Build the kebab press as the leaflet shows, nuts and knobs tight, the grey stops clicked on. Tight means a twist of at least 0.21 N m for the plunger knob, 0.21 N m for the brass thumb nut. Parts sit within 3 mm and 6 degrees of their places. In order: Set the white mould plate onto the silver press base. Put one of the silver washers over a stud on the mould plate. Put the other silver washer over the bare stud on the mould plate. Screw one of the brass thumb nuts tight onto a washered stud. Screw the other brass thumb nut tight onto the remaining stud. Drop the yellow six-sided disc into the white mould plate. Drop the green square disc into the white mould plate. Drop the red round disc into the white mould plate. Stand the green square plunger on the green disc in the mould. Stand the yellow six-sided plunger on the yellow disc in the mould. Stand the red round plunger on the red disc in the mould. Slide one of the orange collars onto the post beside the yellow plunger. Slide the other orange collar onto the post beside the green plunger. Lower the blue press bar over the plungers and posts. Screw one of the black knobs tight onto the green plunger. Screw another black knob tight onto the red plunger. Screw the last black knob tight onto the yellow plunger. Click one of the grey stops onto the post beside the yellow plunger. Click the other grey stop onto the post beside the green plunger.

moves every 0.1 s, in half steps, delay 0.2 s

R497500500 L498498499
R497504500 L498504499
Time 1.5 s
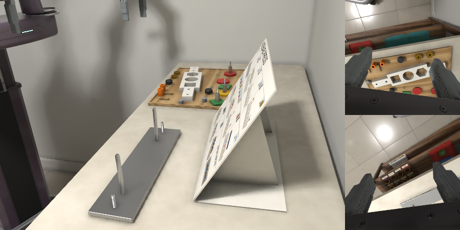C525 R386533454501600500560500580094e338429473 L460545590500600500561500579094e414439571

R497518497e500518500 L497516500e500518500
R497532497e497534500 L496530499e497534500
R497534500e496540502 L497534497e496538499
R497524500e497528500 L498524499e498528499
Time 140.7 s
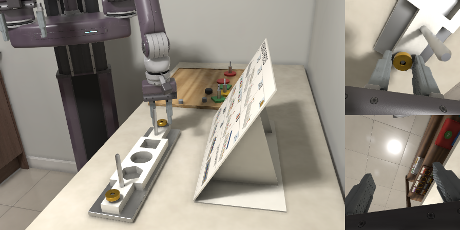C525 R391540482500600500598500522094e366437528 L487605461501600501400501491035e474489497

hold
L499498502498524499500
L499498502499568502500
L499500502499602502500
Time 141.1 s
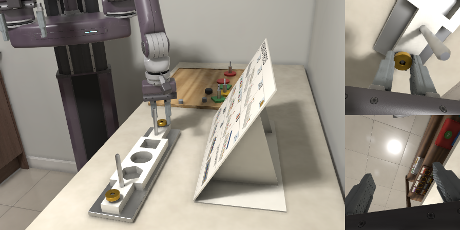C525 R391540482500600500598500522094e366437529 L487605461501600501400501493028e474489497

L499500502500614500500
L499500502500614500500
L499500502500614500500
L499500502499614502500
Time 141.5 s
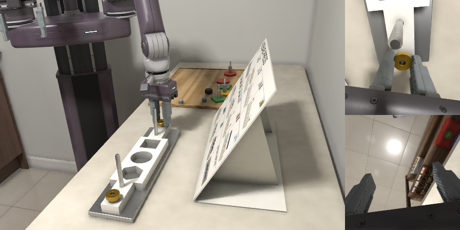C525 R391540482500600499598500522094e366437528 L487605461501600500420501560028e474489497

L499500502500616503500
L499500502502616501500
L499500502500614500500
L499500502500614500500
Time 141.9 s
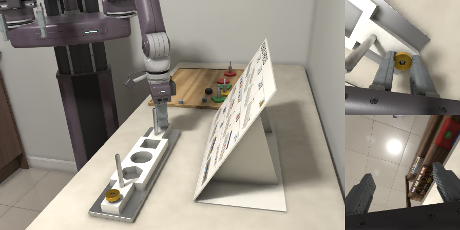C525 R391540482500600500598500522094e366437528 L487605461500600499491501600028e474489497

L499500502500616500500
L499500502500616500500
Re500502500 L499500502500614500500e504498493
L499500502500614500500
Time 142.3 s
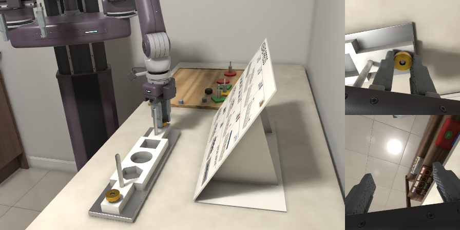C525 R391540482500600500598500522094e366437528 L487605461500600499568501573028e474489497

L499500502500616500500
L499500502500614500500
L499500502500614500500
L499500502502616501500
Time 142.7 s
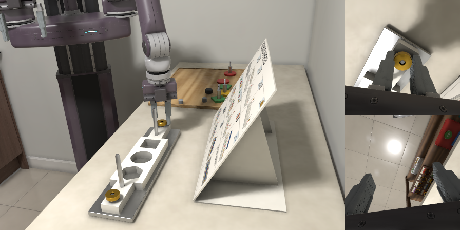C525 R391540482500600500598500522094e366437529 L487605461500600500600500499028e475488496

L499500502502616501500
L499500502499614502500
L499500502499614502500
L500500503500616500500
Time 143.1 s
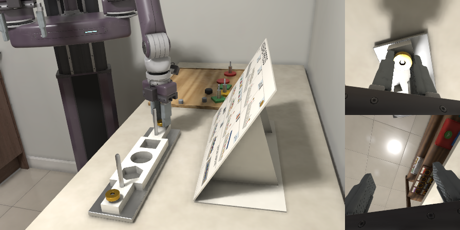C525 R391540482500600500598500522094e366437529 L487605461499600501567501426028e475489496

L499498502500620500500
L499498502500594500500
L499498502500548500500
hold
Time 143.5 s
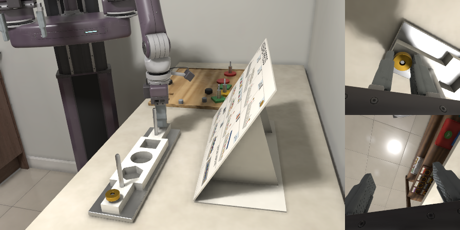C525 R391540482500600500598500522094e366437529 L487605461500600501492501400029e474489496

hold
hold
L499498502500502500510
L499498502500502500507
hold
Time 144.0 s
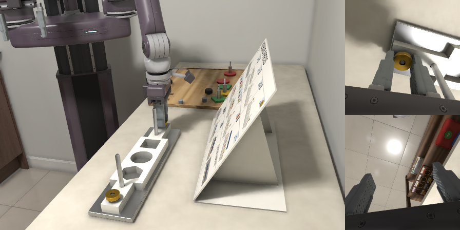C525 R391540482500600500598500522094e366437529 L487605461500600501481501402029e474489496

hold
hold
hold
L500488503
L502478504500498500500
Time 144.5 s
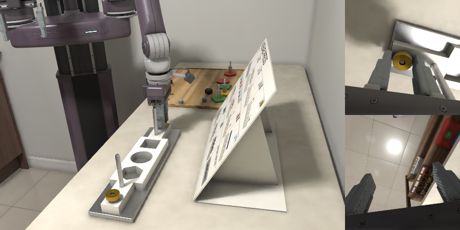C525 R391540482500600500598500522094e366437529 L487605461500600501480501402036e474489496

L513474522500492500500
L527474542500484500500
L544476565500472500500
L556480581500462500525
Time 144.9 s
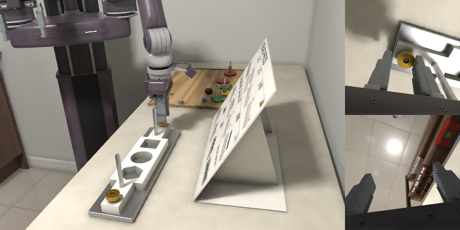C525 R391540482500600500598500522094e366437529 L489601464500600501483501401036e475486498

L567482594500452500500
L573484602500444500500
L575486606501436498500
L576488607501432498500
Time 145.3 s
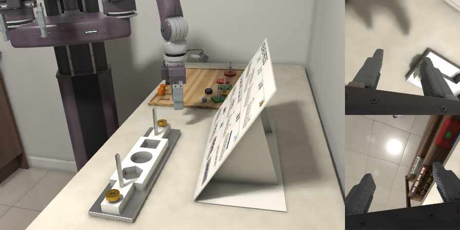C525 R391540482500600500598500522094e366437529 L502597481499600500513500401061e484478506

L576488607501430498500
L576490607501430498500
L575492606503428500500
L575492606503426500500
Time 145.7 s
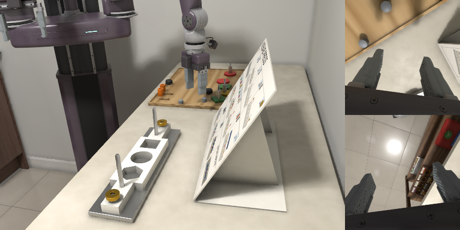C525 R391540482500600500598500522094e366437529 L518595503499600499558500419061e496474520

L576494607501422498500
L576494607501422498500
L576496607501422498500
L576498607503422497500
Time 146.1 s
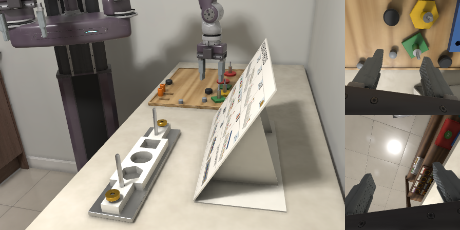C525 R391540482500600500598500522094e366437528 L534594525499600499592501461061e507473536

L576500607504422498500
L576500607503424500500
L576502607501428498500
L578504606503432497500
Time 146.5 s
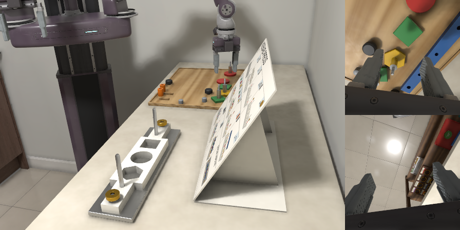C525 R391540482500600500598500522094e366437528 L550594547499600499599501516061e515475552

L578508606503434497500
L578512606501438498500
L572516600501444498500
L564518591503452500500
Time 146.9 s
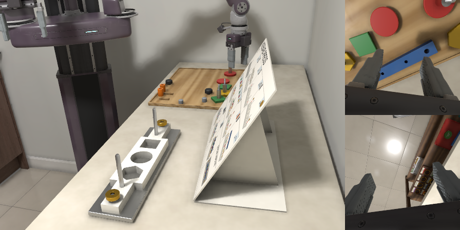C525 R391540483500600499598500522094e366437528 L566595569500600499580500560061e521482566

L553520573503464500500
L540522557503474497500
L525520538503482497500
L516516522501488498500
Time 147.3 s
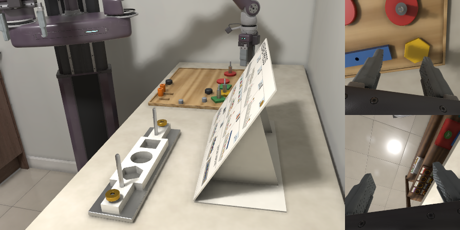C525 R391540483500600499598500522094e366437528 L578600586499600500558501582061e525496577

L508508509
hold
hold
hold
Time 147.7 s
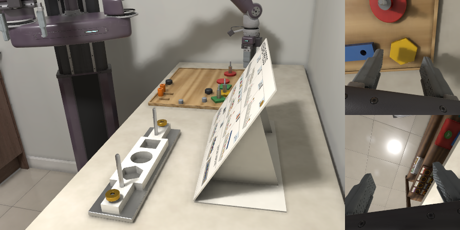C525 R391540483500600499598500522094e366437528 L581603591500600500551500586061e526504580

hold
hold
L498498499
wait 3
L497502500
L497508500498498499500
L497520500
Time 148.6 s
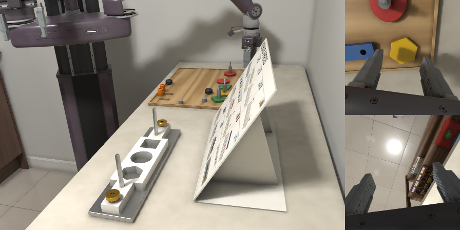C525 R391540483500600499598500522094e366437528 L582603590500600500552500586061e526504580

L499528502
L499530502
L499528502
L498520499
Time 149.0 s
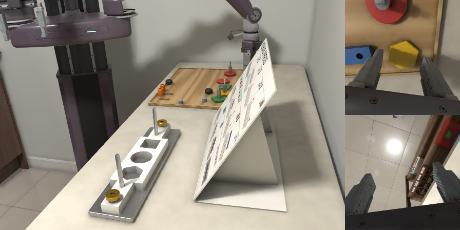C525 R391540483500600499598500522094e366437528 L582608591500600500551500586061e527507581

L498512499
hold
hold
L497496500500500500460
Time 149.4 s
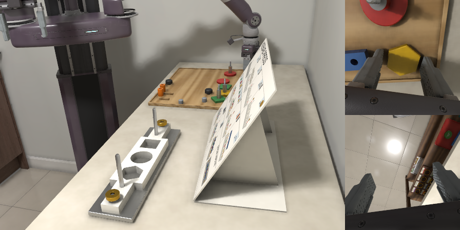C525 R391540483500600499598500522094e366437528 L582612591500600500551500586061e527512581

L497498500500500500460
L497498500500500500460
L498498499500500500490
L498498499500500500490
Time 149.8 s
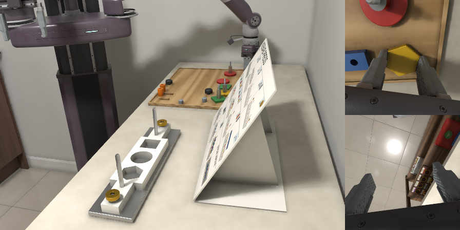C525 R391540483500600499598500522094e366437528 L581612591500600500551500586048e527512581

L497498500500500500490
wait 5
L498486499
L498472499
L500454500
L497450500
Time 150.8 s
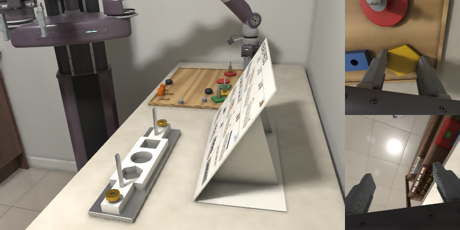C525 R391540483500600499598500522094e366437528 L581611591500600500551500586048e527512581

hold
L497496500
L497508500
hold
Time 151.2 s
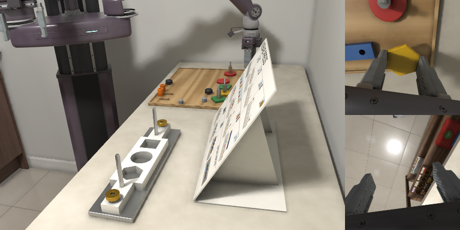C525 R391540483500600499598500522094e366437528 L582603591501600500551500586048e526504580

hold
hold
hold
hold
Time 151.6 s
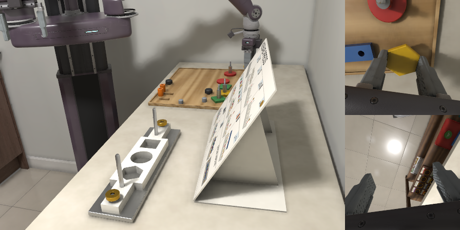C525 R391540483500600499598500522094e366437528 L582605591500600500551500586048e527505581

B503498500
B512494500
B525487500
B537481500
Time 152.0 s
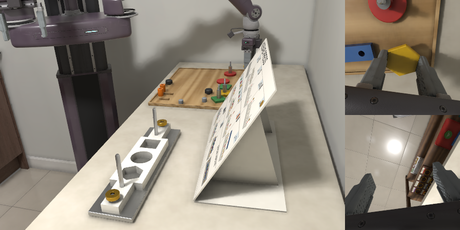C525 R391540483500600499598500522094e366437528 L581605591500600500551500586048e526505580

B546476500
B552473500
B555471500
B553472500
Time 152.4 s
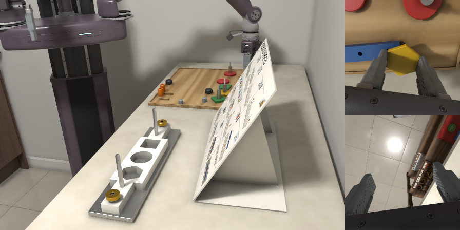C525 R387540467500600499598500522094e362437512 L578604575500600499551500586048e522505565

B547476500
B539480500
B528485500
B515492500
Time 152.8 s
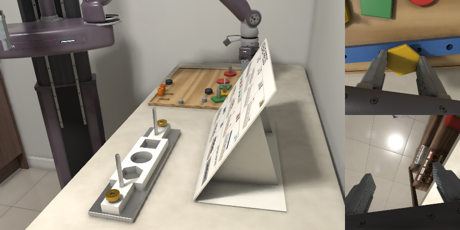C525 R380540442500600500598500522094e355437489 L571604551500600500551500586048e516505541

hold
hold
hold
hold
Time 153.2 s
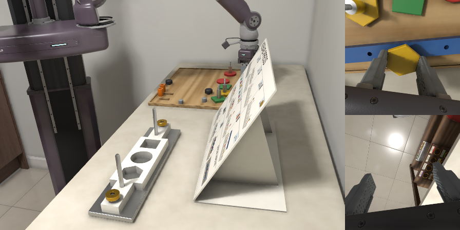C525 R378540434500600500598500522094e353437481 L568604542500600500551500586048e514506533

hold
hold
hold
hold
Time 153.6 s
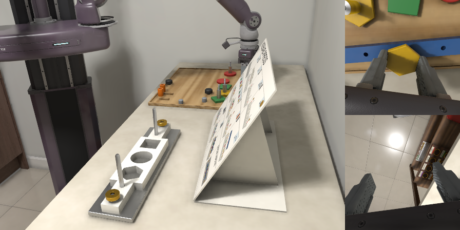C525 R379540435500600499598500522094e353437481 L569604543500600500551500586048e514505533

L499496502
L494488495
L488478487500498500500
L477466472500496500500
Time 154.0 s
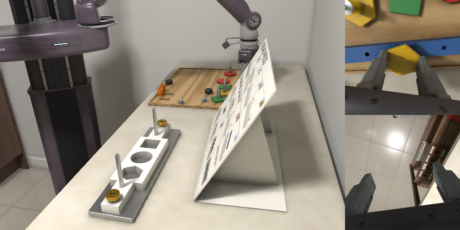C525 R379540435500600499598500522094e353437481 L569604543500600500551500586048e514505533

L468456458500494500500
L452452436500492500500
L438456416499488502500
L427464401500486503500
